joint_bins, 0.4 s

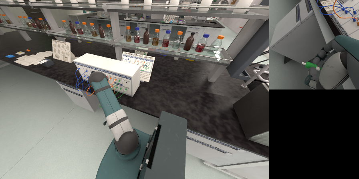R joints 34 58 135 -68 -12, 425 -232 719, 19 -28 -94, 87 -38 29, 1, tips 18 35 106, 19 56 108, 7 44 63. Torso joints 606. Base. Head -66 46. Camera -27 99 1559, 29 -64 -72, -91 -41 0

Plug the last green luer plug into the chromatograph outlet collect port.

119 57 149 189 198 0 128 128 128 128 128 128 128 128 128 128 128 128 128 128 128
